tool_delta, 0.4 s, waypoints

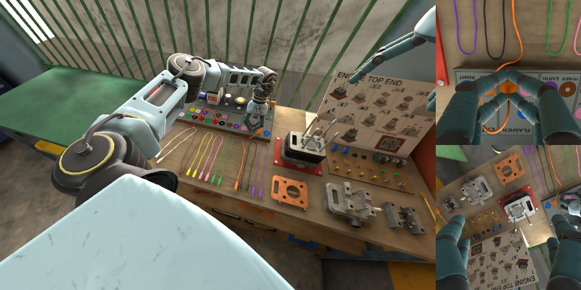R 353 172 272, 0 100 0, -74 0 68, 112, tips 19 -66 131, 19 66 131, -19 66 131, -19 -66 131. L 160 511 479, -4 99 -14, -96 0 29, 0, tips 19 6 131, 19 -8 131, -19 -8 131, -19 9 131. Base. Head 43 54. Camera 1400, 0 81 59, 100 0 0

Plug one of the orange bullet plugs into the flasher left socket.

R500500500 L500500500500500500511t500508500i500494499m500496500r500505499 B500500500
